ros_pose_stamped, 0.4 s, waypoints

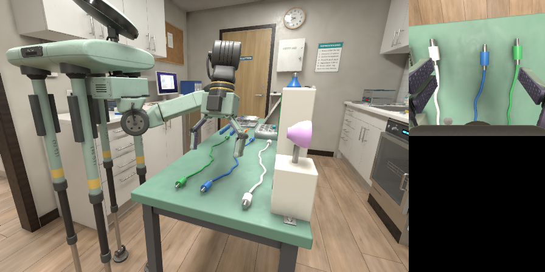R 645 -188 989, -2 -26 -97, -100 9 0, 112. Base. Camera 796 -627 1154, -37 89 -26, 93 38 0
pose: {position: {x: 0.6446, y: -0.1881, z: 0.9888}, orientation: {x: 0.670, y: -0.731, z: 0.088, w: 0.095}}
gripper: {position: 0.1122}
base: {forward: 0.0000, left: 0.0000, turn_left: 0.000}

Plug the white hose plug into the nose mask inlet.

pose: {position: {x: 0.6341, y: -0.1851, z: 0.9646}, orientation: {x: 0.670, y: -0.731, z: 0.088, w: 0.095}}
gripper: {position: 0.0599}
base: {forward: -0.0002, left: -0.0001, turn_left: 0.000}
